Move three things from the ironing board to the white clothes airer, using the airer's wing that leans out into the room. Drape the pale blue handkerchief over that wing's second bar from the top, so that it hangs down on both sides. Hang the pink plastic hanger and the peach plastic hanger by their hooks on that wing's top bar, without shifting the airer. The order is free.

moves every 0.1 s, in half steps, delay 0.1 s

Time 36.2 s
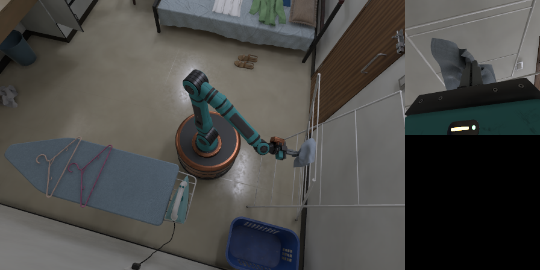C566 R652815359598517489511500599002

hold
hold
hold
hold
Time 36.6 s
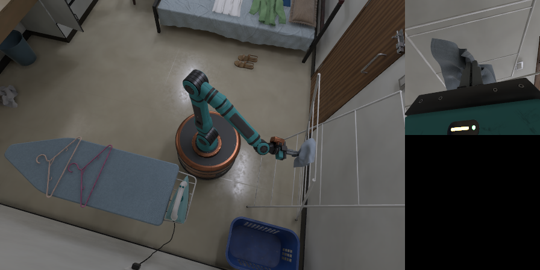C566 R652815359598517489511500599002

hold
hold
hold
hold
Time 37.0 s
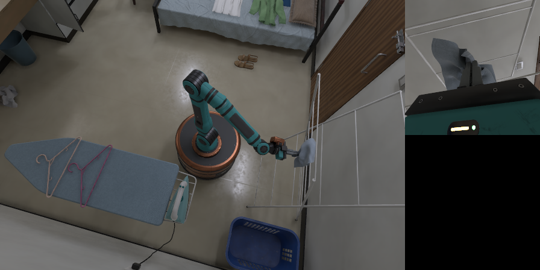C566 R652815359598517489511500599002

hold
hold
hold
hold
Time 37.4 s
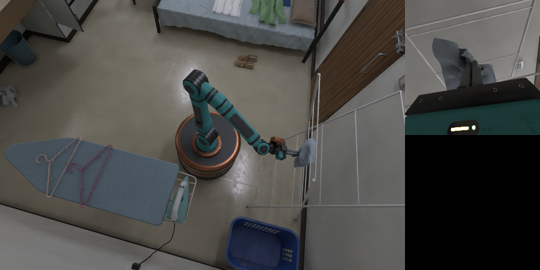C566 R652815359598517489511500599002

hold
hold
hold
R500498503499500493500
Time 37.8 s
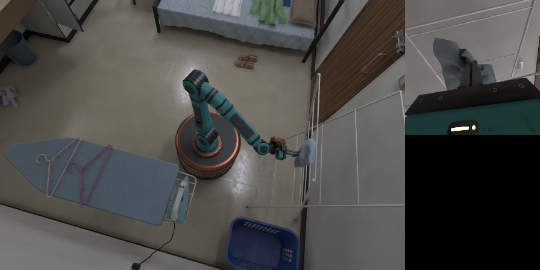C566 R652815359598517489511500599002

R500498503499500487500
R500498503498500480500
R501498501498500477500
R500496503497500476500
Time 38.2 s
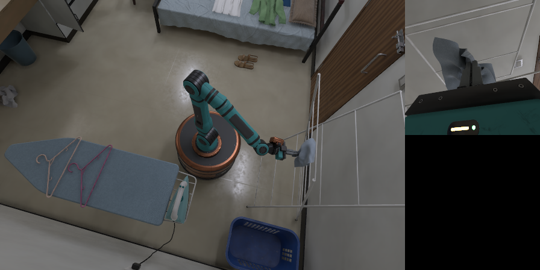C566 R652815359599512489511500599002

R500496500497500476500
R499496501497500476500
R499498501498500480500
R499496501498500486500
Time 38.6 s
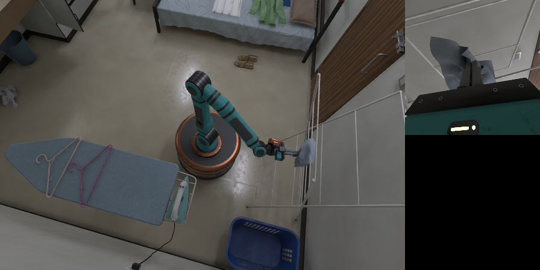C566 R652815359599499489511500599002

hold
hold
hold
hold
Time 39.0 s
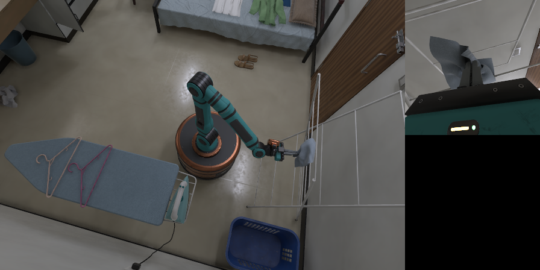C566 R652814359599493489511500599002

R498504504500500506500
R496510504501500510500
R496514504501500516500
R493514504502500517500
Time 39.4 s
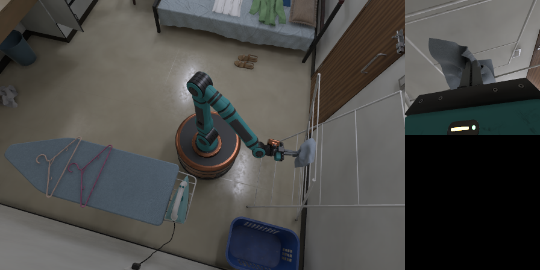C566 R652816360599497489511500599002

R494514503502500517500
R494512503501500516500
R496508501499500511500
R497502503501500507540
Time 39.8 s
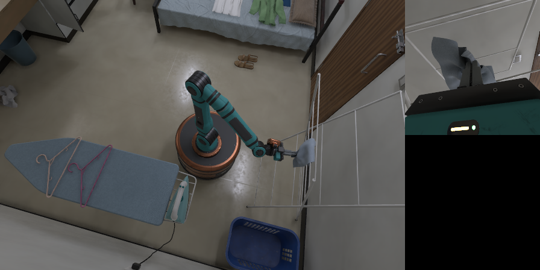C566 R651818360599506489511500599002

R499500501500500503540
R500498503500500500540
R500498503500500500540
R500498503500500500540
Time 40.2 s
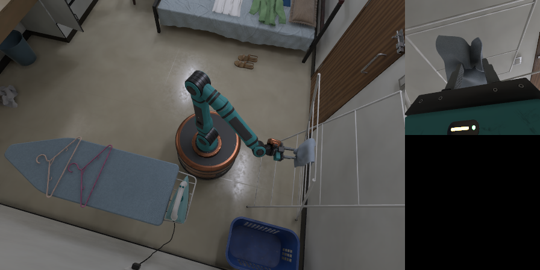C566 R651818359599507489511500599054

R498496504500500500520
hold
hold
R494498503
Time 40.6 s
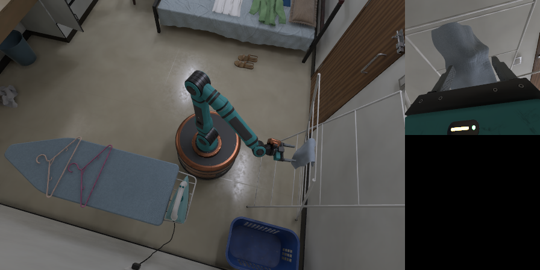C566 R651818360599507489511500599085

R473498509
R444496516
R414492524
R394490526
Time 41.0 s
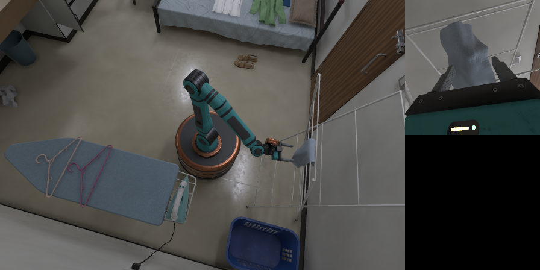C566 R644818361599507489511500599085

R386484523500500503500
R380480514501498504500
R375468503501498507500
R372460490501496510500
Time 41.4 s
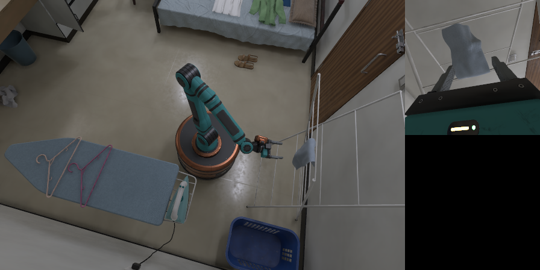C566 R628816364599508490510500599085

R375452481501496513500
R381452476501496513500
R399458475501498513500
R422466479501498510500
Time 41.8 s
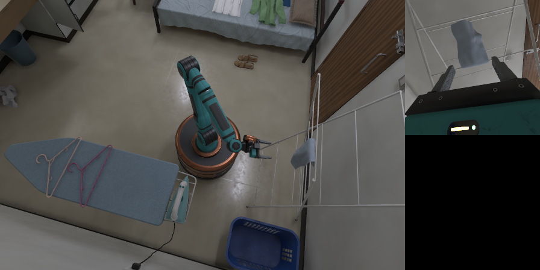C566 R606808361599514492508500600085

R451478485
R476486492
R492494497500500503500
hold
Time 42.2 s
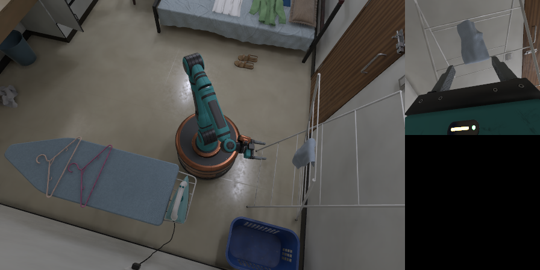C566 R600805359598517493507500600085

hold
hold
hold
hold
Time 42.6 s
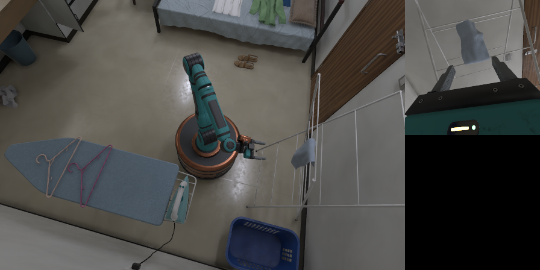C566 R600805359598518493507500600085

hold
hold
hold
R513498485500492503500
R526496469498484507500
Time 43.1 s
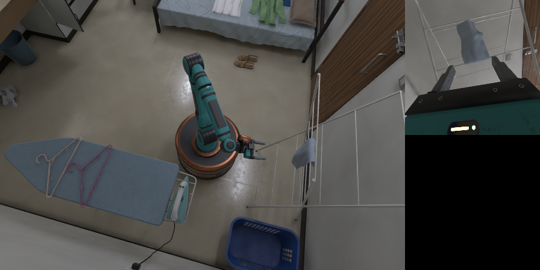C566 R600805359598518493507500600085

R542494448498472513500
R554492435496464517500
R559492428495458518500
R562492422496456520500
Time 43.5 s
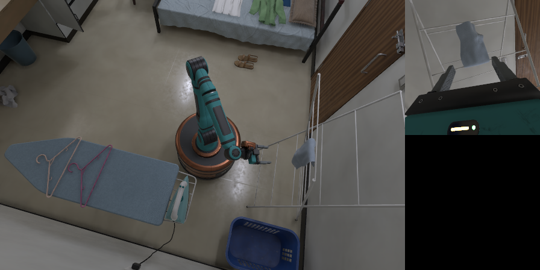C566 R607804350596526509490502599085

R559492422495456521500
R559490422495456521500
R556490425495458518500
R553490430496460517500
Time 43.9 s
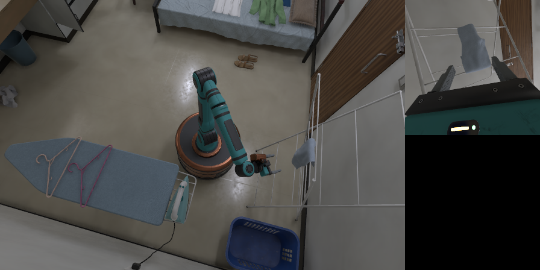C566 R616803339589536528469502595085

R544492441497466514500
R533494456497474511500
R520494474498484507500
hold
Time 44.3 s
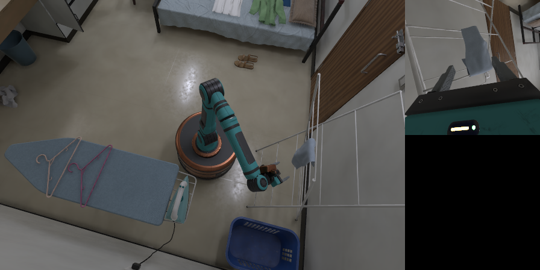C566 R623803329579544544451500587085

R501496499
hold
hold
R511486515500508497495
R523474531500516492487
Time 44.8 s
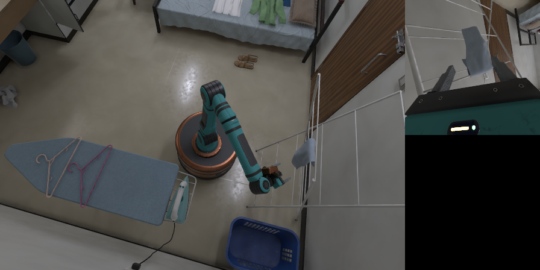C566 R623802328578544545450500587083

R539456551502528487500
R548446565502536485492
R555440572502542482500
R559438574502544482492
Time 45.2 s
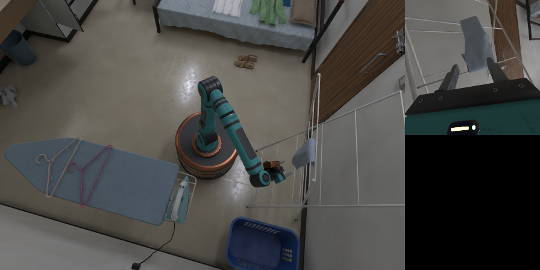C566 R628798334585539536461501592064

R560436575504546480500
R560436575504546480491
R565440571504544480500
R570448566504542480500
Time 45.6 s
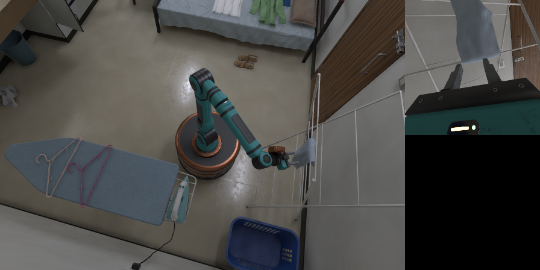C566 R640787347595529512487502599047

R580462552504536483500
R586478538502530487500
R592494524502524490500
R591504514502518493500
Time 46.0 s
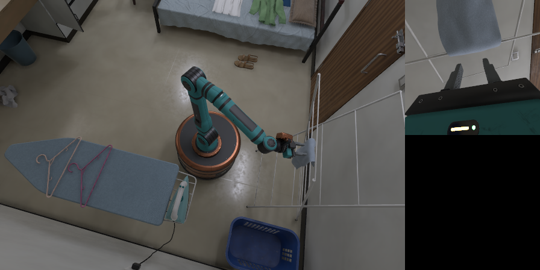C566 R650781354598521495505501600047

R576512509500512494500
R556518506502508496500
R531522504
R514524503
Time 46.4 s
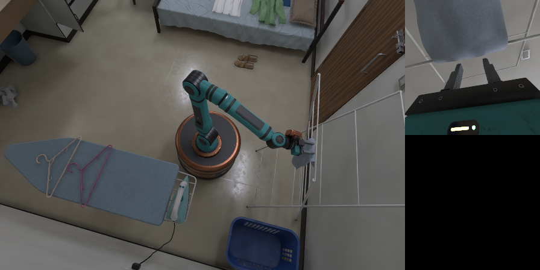C566 R664783355597518487513500599047

R503518503
hold
hold
hold
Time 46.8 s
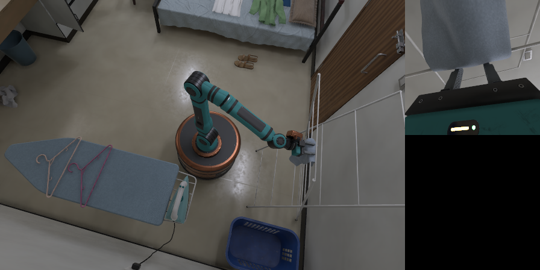C566 R665786355597517486514499599047

hold
R500500503499500501490
R500500503499500501490
R500500503500500500490
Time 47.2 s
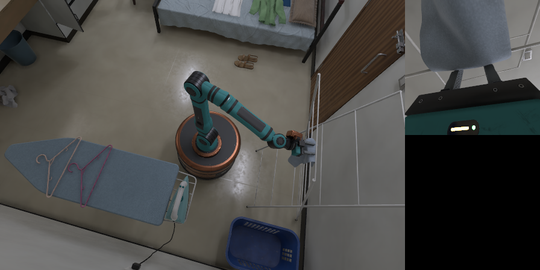C566 R665786355597517486514500599037

R499500501500500500490
R499500501500500500490
R499500501500500500490
R497500503500500500490
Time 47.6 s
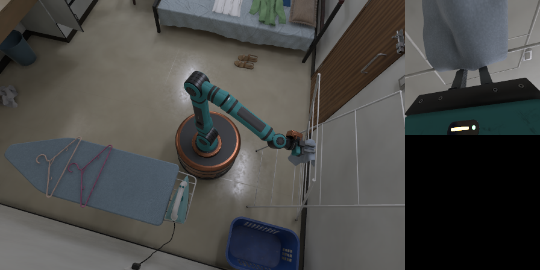C566 R665786355598517486514500599026

R498500504500500500491
R498500504500500500492
hold
R499500501499500501495
